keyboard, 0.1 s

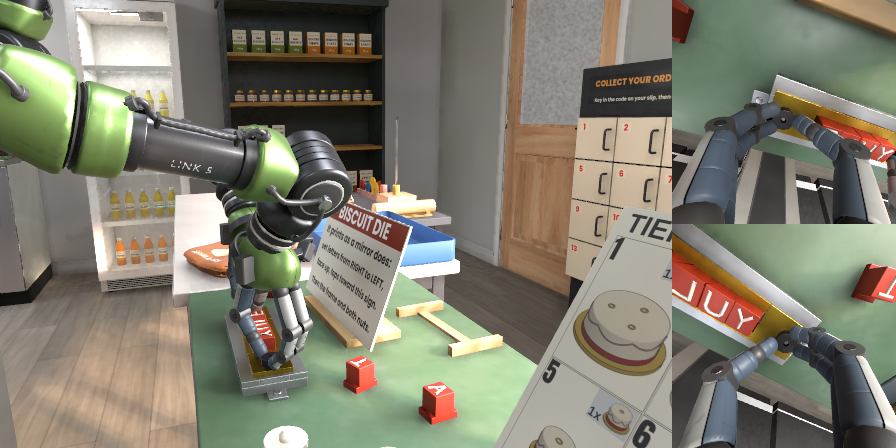R -88 285 576, 0 100 0, 85 0 -53, 14, tips 0 -16 144, 12 15 146, -12 16 146. L -139 285 744, 0 100 0, 53 0 -85, 14, tips 0 17 143, 12 -13 145, -12 -14 145. Base. Camera 328, 0 21 98, 100 2 0

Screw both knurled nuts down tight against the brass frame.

R> x13 thumb 0 2 -2 index 0 -3 -1 middle 0 -3 -2 L> x13
